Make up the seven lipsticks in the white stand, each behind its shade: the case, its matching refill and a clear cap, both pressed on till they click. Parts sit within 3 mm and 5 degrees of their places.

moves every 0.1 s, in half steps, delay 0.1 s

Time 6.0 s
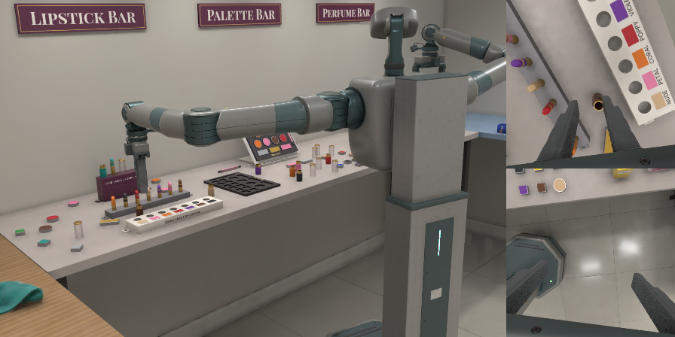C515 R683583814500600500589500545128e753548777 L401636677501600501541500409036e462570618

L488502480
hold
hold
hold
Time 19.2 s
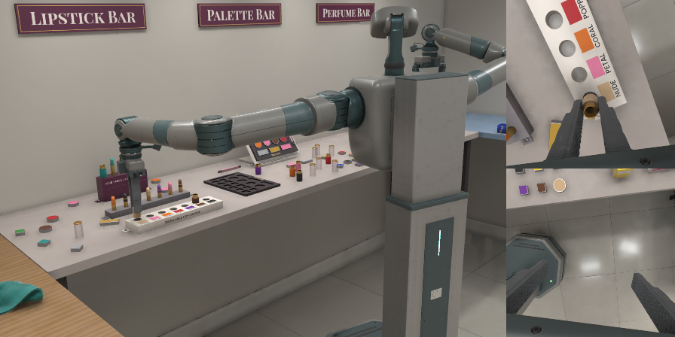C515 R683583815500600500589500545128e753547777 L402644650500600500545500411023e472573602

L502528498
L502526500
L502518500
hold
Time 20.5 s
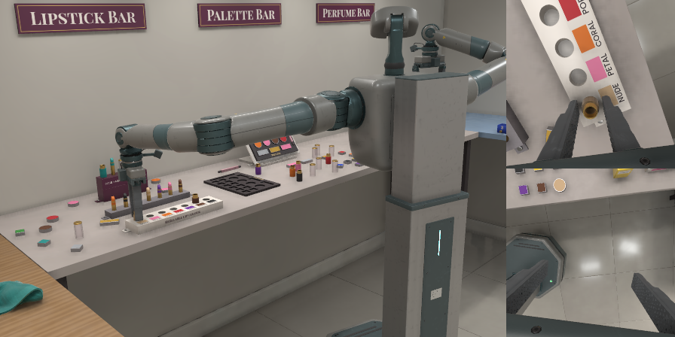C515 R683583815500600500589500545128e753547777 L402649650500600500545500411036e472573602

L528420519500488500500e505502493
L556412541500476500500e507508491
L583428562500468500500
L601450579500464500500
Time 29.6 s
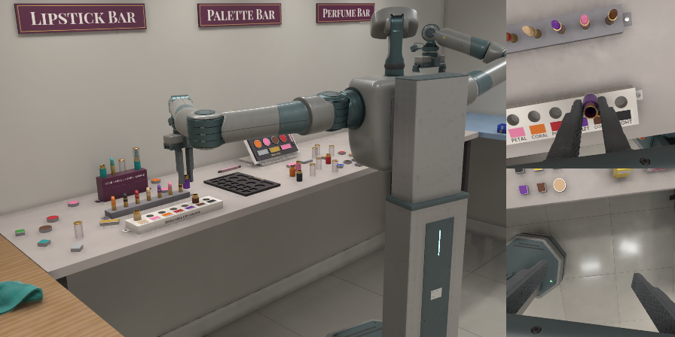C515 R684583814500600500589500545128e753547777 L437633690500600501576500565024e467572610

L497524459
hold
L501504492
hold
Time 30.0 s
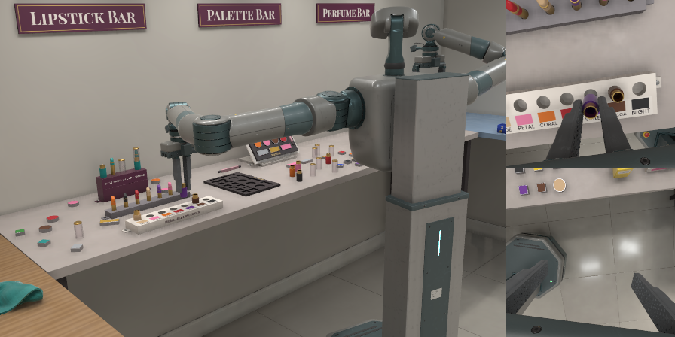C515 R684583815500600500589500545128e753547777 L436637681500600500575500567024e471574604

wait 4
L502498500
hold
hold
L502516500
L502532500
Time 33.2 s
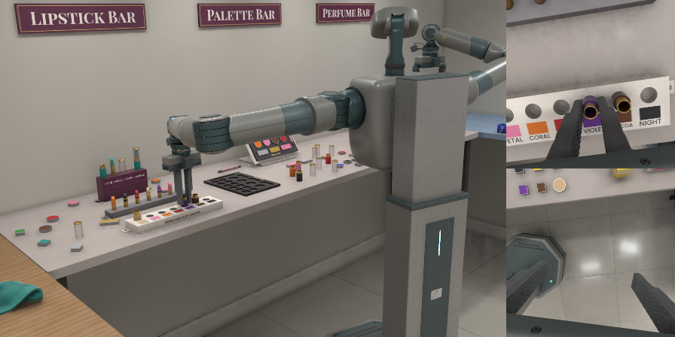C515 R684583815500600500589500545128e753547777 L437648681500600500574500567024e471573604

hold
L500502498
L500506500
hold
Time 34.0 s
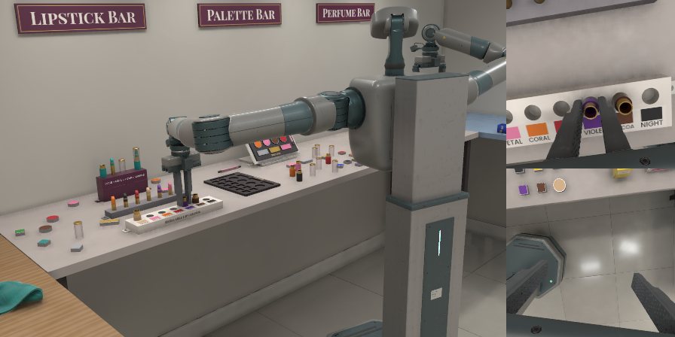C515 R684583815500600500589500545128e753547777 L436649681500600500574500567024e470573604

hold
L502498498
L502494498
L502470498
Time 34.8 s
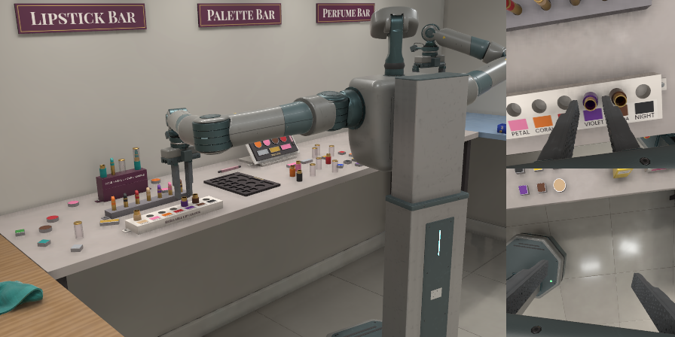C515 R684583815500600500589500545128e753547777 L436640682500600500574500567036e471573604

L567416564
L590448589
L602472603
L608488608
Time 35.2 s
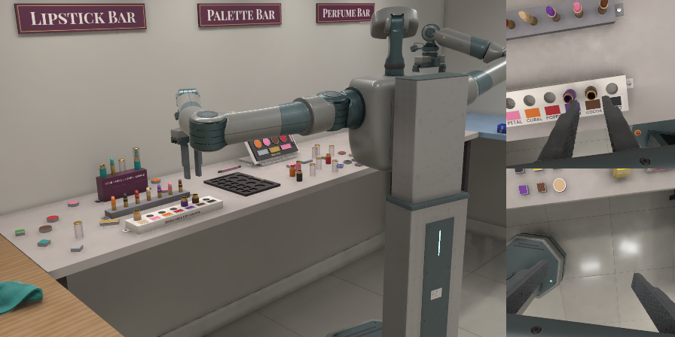C515 R684583815500600500589500545128e753547777 L446627692500600500574500567036e467572609

L610494608
L610498608
L610498608
L612500608e461476624
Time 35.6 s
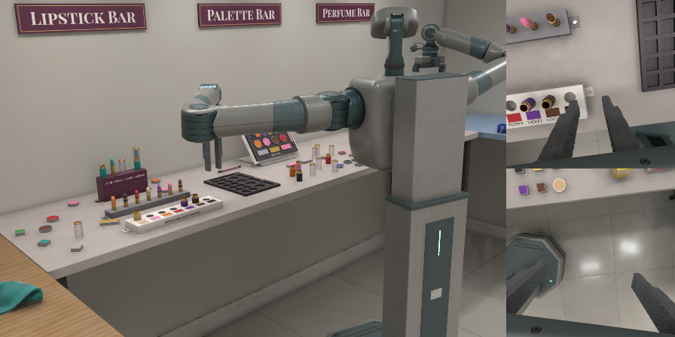C515 R684583815500600500589500545128e753547777 L463626709500600499574501567036e460569623

L612500608e466472635
L610498608e472468646
L610498606
L610498608
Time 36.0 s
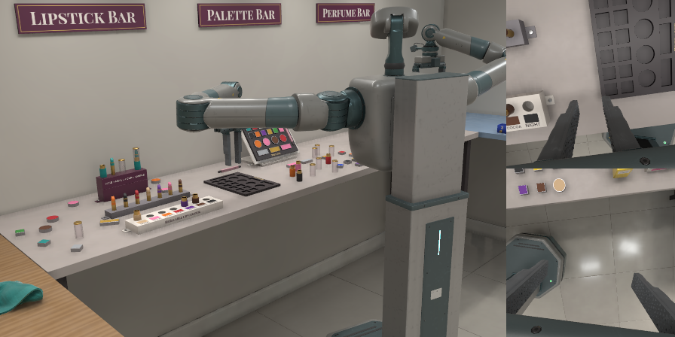C515 R684584815500600500589500545128e753548777 L480626727500600499574501567036e454565644

L610498608
L610500608
L610500608e518478667
L610498608
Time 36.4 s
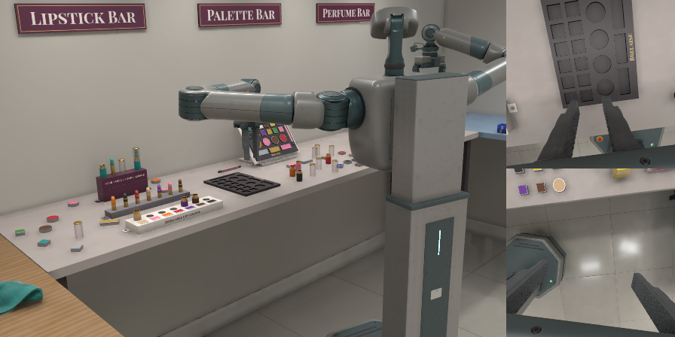C515 R684583815500600500589500545128e753548777 L497626745500600499574501567036e452561669

L610498608
L610498608
L610500608
L608502608e566490651
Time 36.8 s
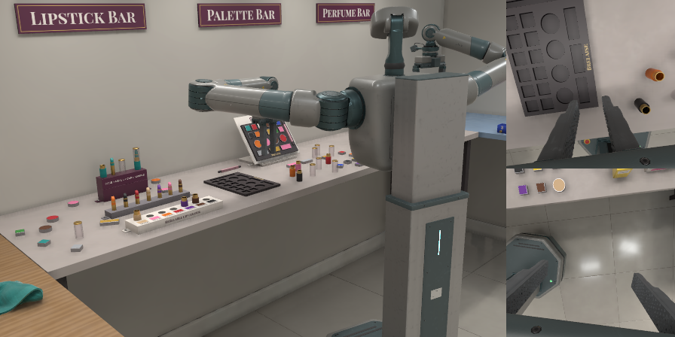C515 R684584815500600500589500545128e753548777 L514626762500600499574501567036e457558696

L606508605e572494642
L599522598e571506627
L588538587e566518609
L565548562
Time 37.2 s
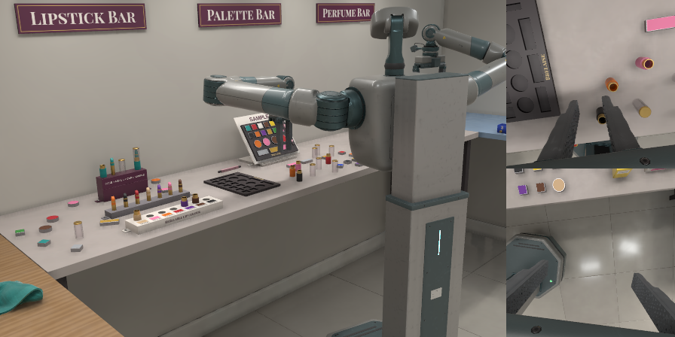C515 R684584815500600500589500545128e753548777 L530628779500600499574501567036e467557719

L540550539
L520538517
hold
L502508500
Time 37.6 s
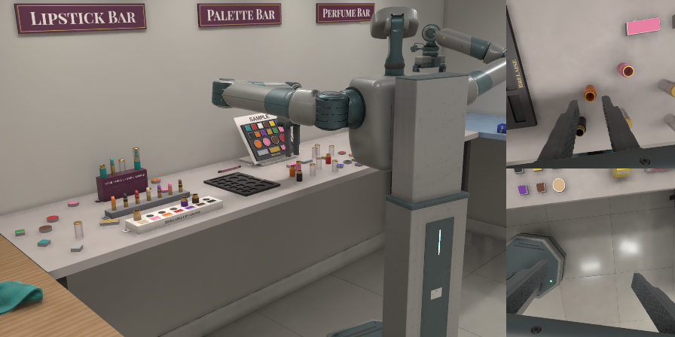C515 R684584815500600500589500545128e753548777 L537636786500600499574501567036e474561729

hold
hold
hold
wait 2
L498498496
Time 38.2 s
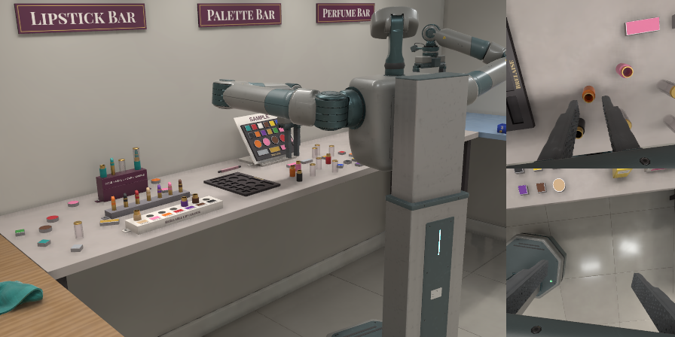C515 R684584815500600500589500545128e753548777 L537636787500600500574500567036e474561730

L497498496
hold
L498498496
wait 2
L498520496
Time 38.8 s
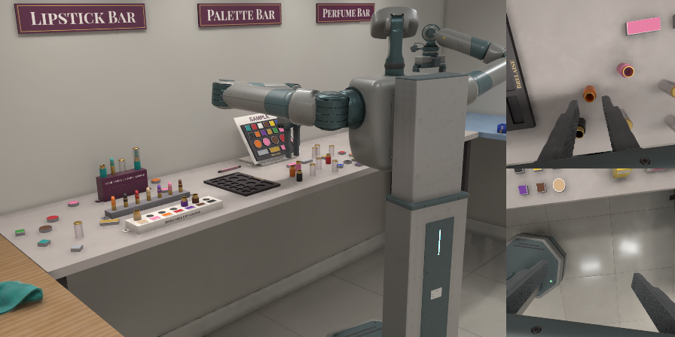C515 R684584815500600500589500545128e753548777 L537636786500600500574500567036e474561729

L498544496
L497570496
L497578496
L498572496
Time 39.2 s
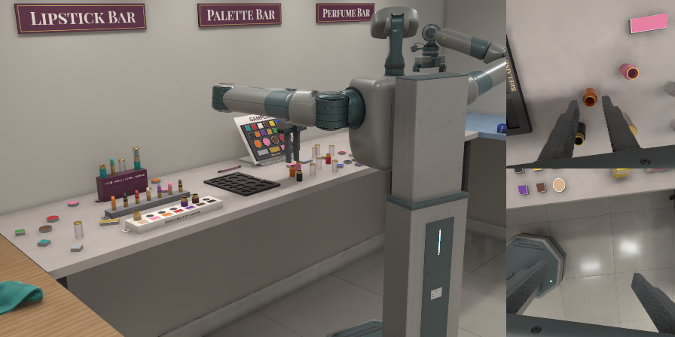C515 R684584815500600500589500545128e753548777 L536643786500600499574500567036e474565729

L498554496
L500532496
hold
hold
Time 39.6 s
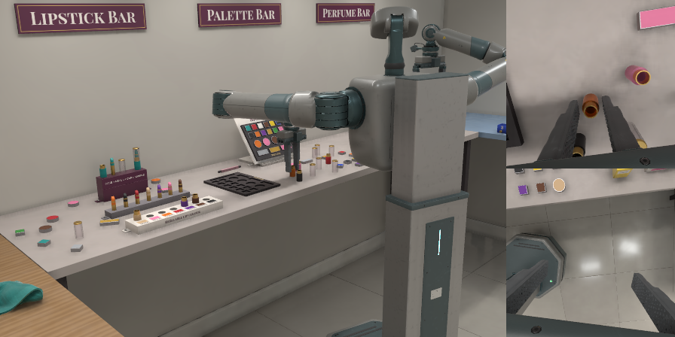C515 R684584815500600500589500545128e753548777 L536652786500600500574500567036e474571730

hold
hold
L498498498500500500464
hold
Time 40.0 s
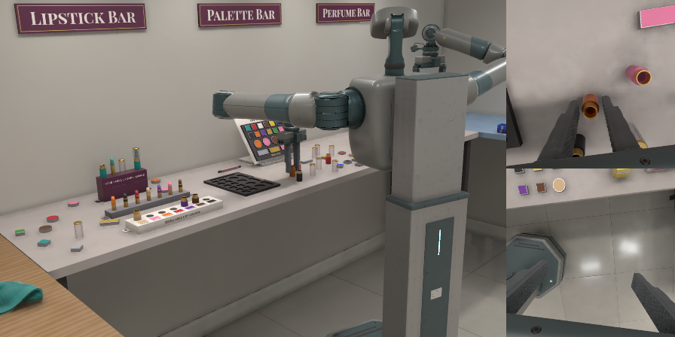C515 R684584815500600500589500545128e753548777 L536652786500600500574500567033e474571730

hold
hold
L498494496
L497470496
L491444491
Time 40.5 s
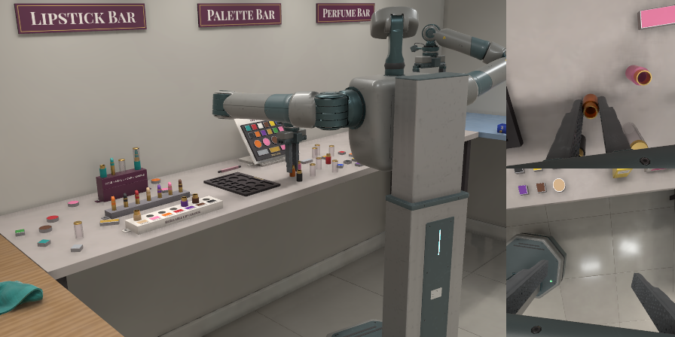C515 R684584815500600500589500545128e753548777 L536652786500600499574500567024e474571730

L469418476e480448469
L443410457
L415422435
L397446419
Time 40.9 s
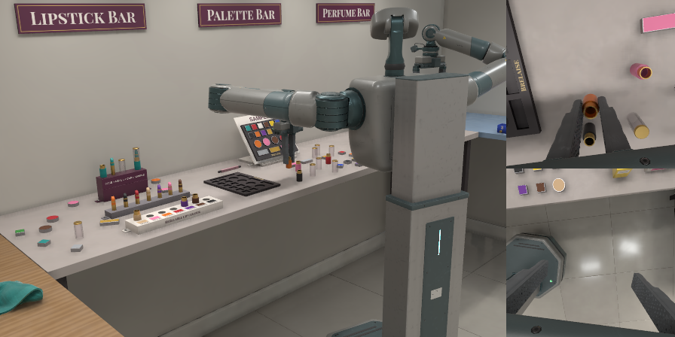C515 R684584815500600500589500545128e753548777 L531640782500600500574500567024e471565725

L386470410
L380486405e438498366
L381494403e443500356
L381498401e451502353
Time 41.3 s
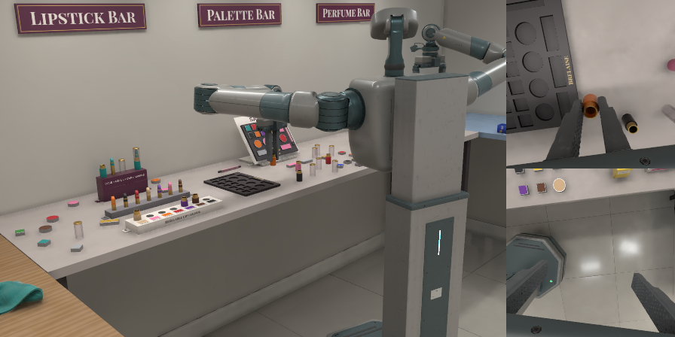C515 R684583815500600500589500545128e753548777 L513635768501600500575500567024e460562706

L383500399
L383498397
L386498396
L386498394
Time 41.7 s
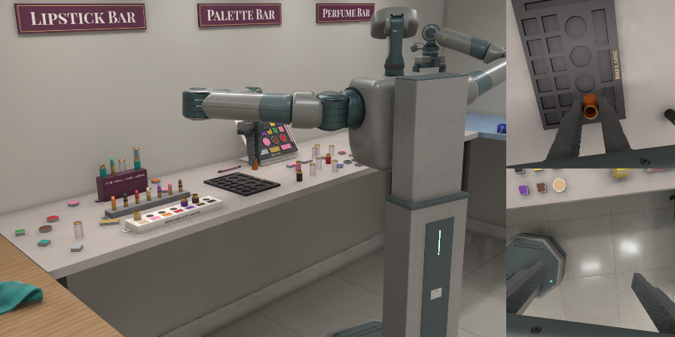C515 R684583815500600500589500545128e753548777 L495635753501600500575500567024e453563682

L388498394
L390500392
L392500390
L393498388
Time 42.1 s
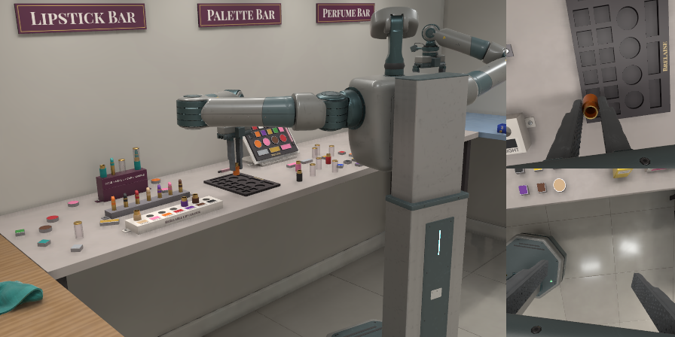C515 R684583815500600500589500545128e753548777 L477635736501600500575500567024e452566657

L395498389
L395498387
L397500385500500502500
L399498383
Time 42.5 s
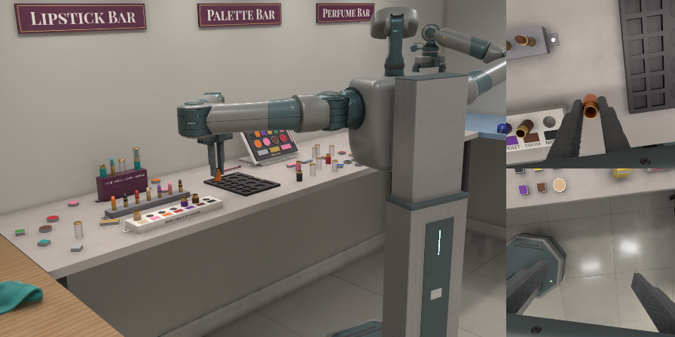C515 R684583815500600500589500545128e753548777 L461635718501600500575499567024e456568636

L401498383
L401498381
Re498496502 L401498381e540516416
L404498380
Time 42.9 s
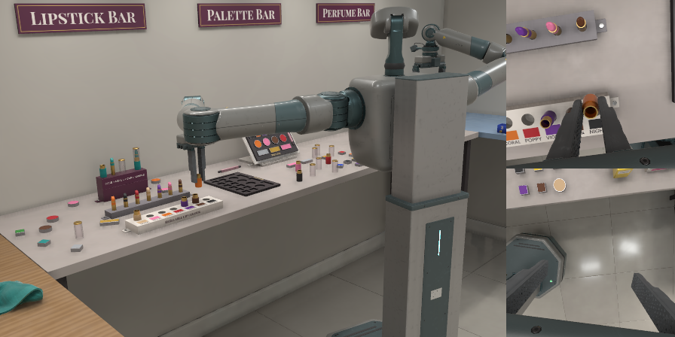C515 R684583815500600500589500545128e753548777 L445635700501600500575499567024e462570619

L408498378
L410502378
L414502381
L421504388e529512457
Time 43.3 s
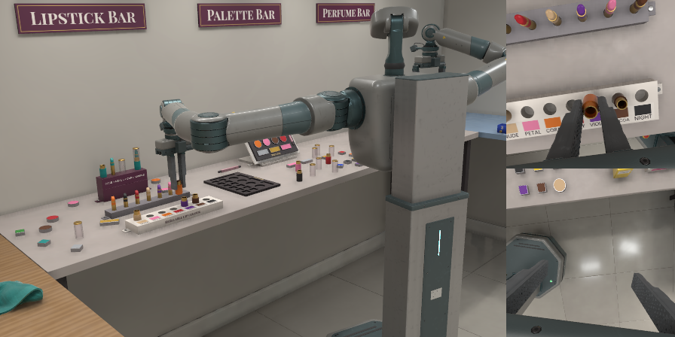C515 R684583814500600500589500545128e753547777 L430635681501600500575499567024e469572607

L437510408
L454514430
L473510458
hold
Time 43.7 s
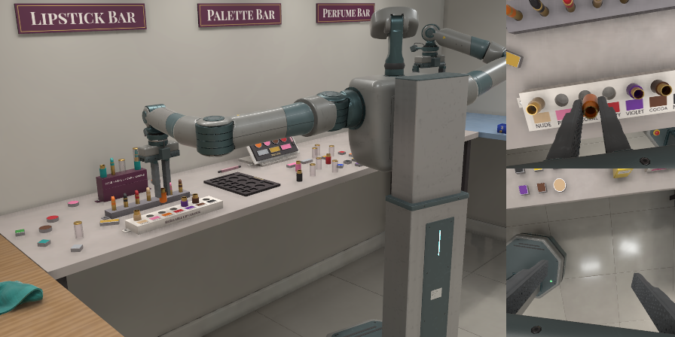C515 R683583814500600500589500545128e753547777 L420637667500600500575500567024e473574601

L497500492
hold
hold
hold
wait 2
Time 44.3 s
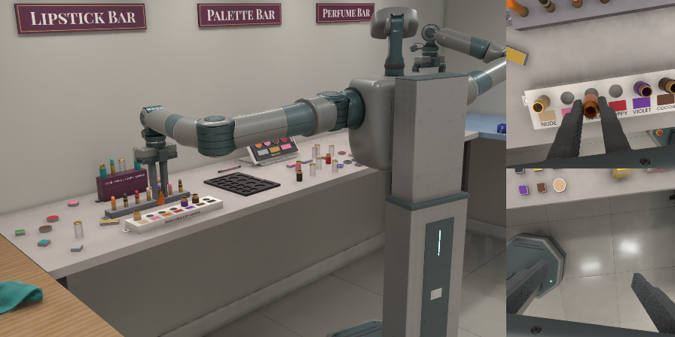C515 R684583815500600500589500545128e753547777 L419638665500600500574500567024e473574600

L504498500
L504498502
hold
hold
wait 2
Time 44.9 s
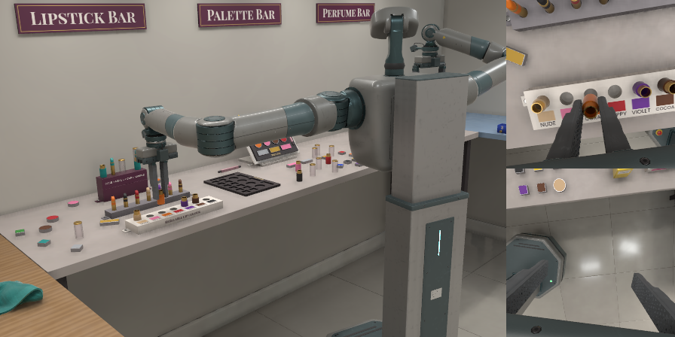C515 R684583815500600500589500545128e753547777 L419638666500600500574500567024e473574600

L502516498
L502532498
L502540498
L502538498
L502534500
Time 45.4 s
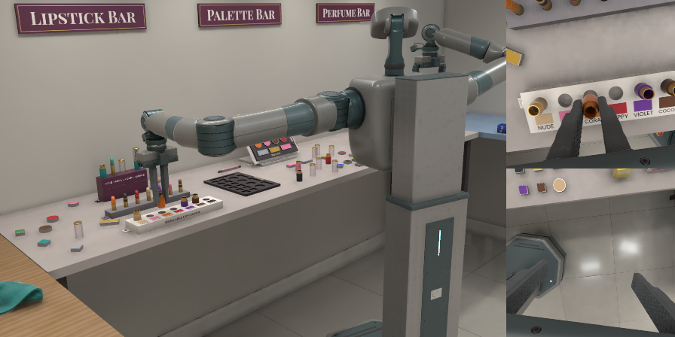C515 R684583815500600500589500545128e753547777 L420642666500600500575500567024e473574600

L502530498
L502528498
L502526498
L502518498
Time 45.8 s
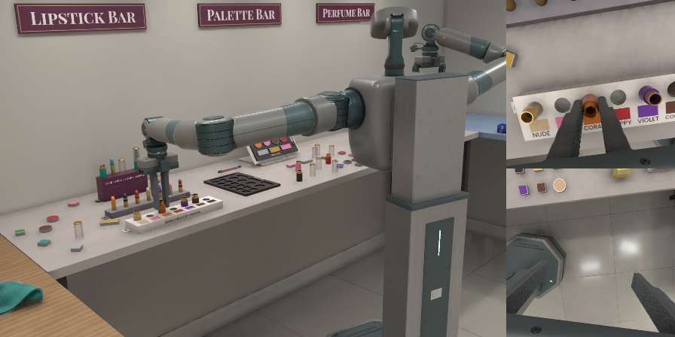C515 R684583815500600500589500545128e753547777 L420647666500600500574500567024e473574600

hold
hold
hold
hold
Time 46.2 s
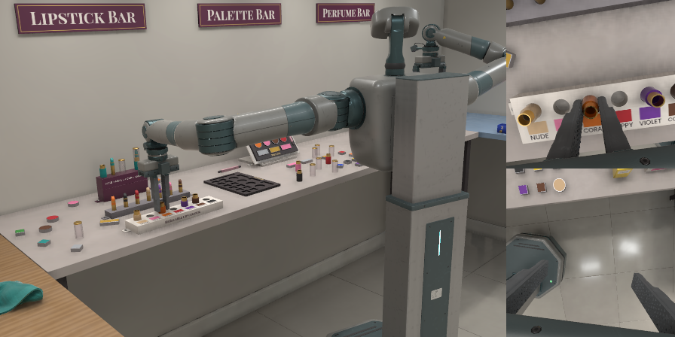C515 R684584815500600500589500545128e753547777 L420648666500600500574500567024e473573600

L502502498
L502496498
hold
L504498498
L504502498
L504506498
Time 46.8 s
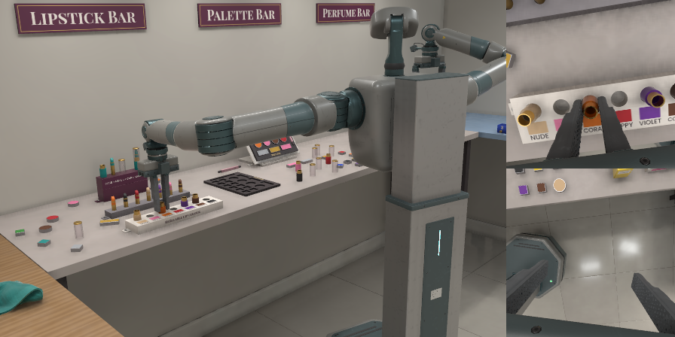C515 R683583815500600500589500545128e753547777 L420648666500600500575500567024e473573600

hold
hold
hold
L500502498
L500498500
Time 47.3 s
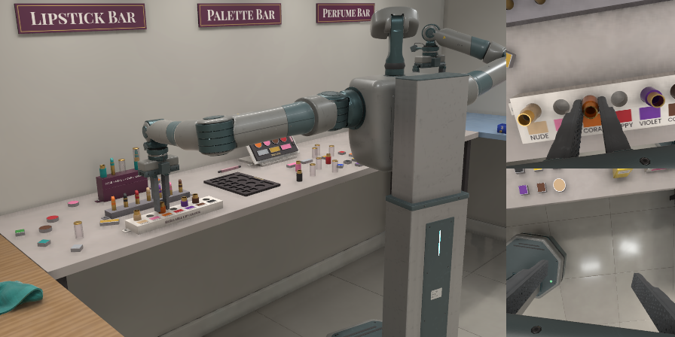C515 R684583815500600500589500545128e753547777 L420648666499600500574500567024e473573600

L498498500
hold
L500502500
L500506498e500510502
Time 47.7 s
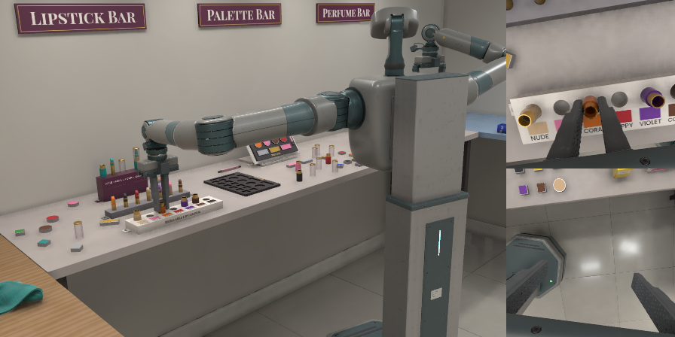C515 R684583815500600500589500545128e753547777 L419648666500600500575500567024e473573601

Le500506500
hold
hold
hold
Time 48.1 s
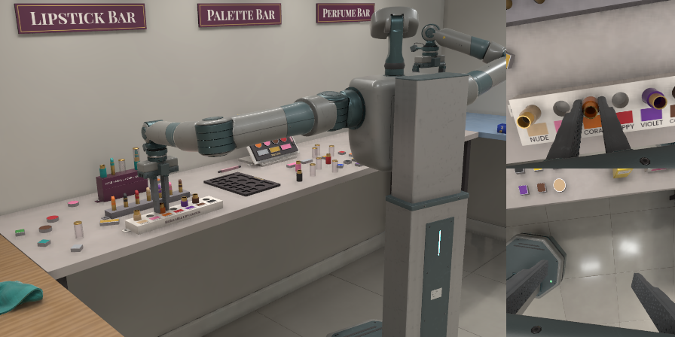C515 R684583815500600500589500545128e753547777 L419649666500600500574500567024e473574601

L502500500500500500512
hold
hold
hold
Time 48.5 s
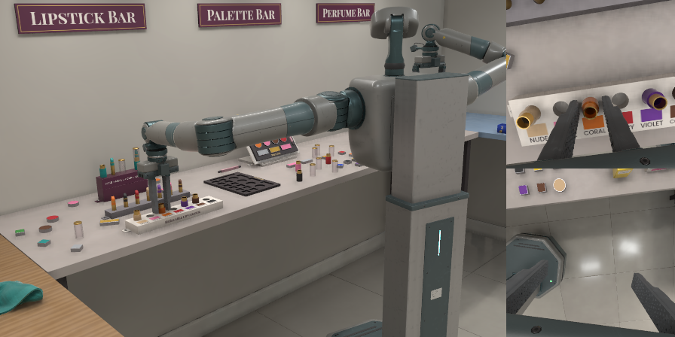C515 R684583815500600500589500545128e753547777 L419650666500600500575500567036e473574601

L502494498
L502470498
L502442498
L502406500
L509384507e495500507
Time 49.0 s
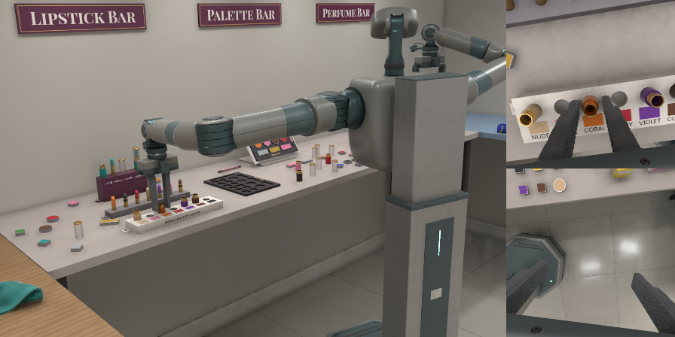C515 R683583815500600500589500545128e753547777 L419646666500600500574500567036e473574600

L532390532
L557412563
L580444586
L593468598
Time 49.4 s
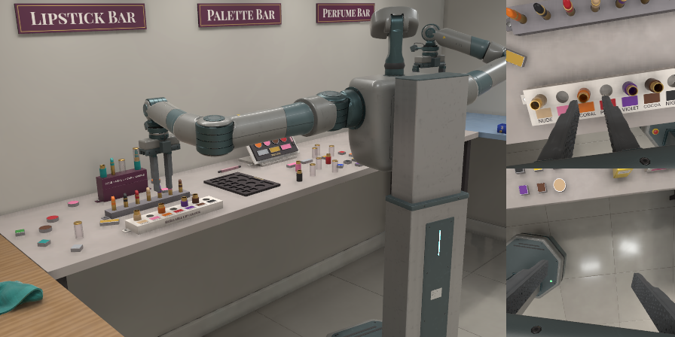C515 R684583814500600500589500545128e753547777 L423630670500600500574500567036e472573602

L600486603
L604494603
L606496603
L607498601
